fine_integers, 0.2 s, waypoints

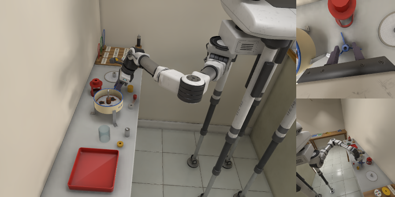R 735 -15 53, 43 -2 -90, -3 -100 1, 40. Camera 684 981 801, -9 -77 -63, -100 6 7
73462,-1468,5271,30535,-372,6829,4028

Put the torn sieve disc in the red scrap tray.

73607,-692,9072,30593,27,6844,4028
